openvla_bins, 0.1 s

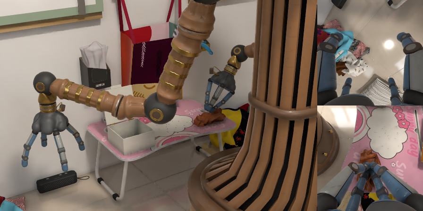R 236 7 2189, -49 87 3, 5 -1 100, 2, tips 0 -12 180, 11 0 184, -1 10 183, -12 -1 184. L -388 182 1759, 2 92 39, 85 -22 47, 195, tips 0 110 179, 110 0 179, 0 -110 179, -110 0 179. Base. Camera 1197, -2 -92 -39

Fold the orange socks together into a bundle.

124 127 123 137 127 118 28 128 126 129 129 128 128 128 129 128 124 128 130 128 128 128 128 128 128 255 128 128 128 128 128 128 128 128 128 128 128 128 128 128 128
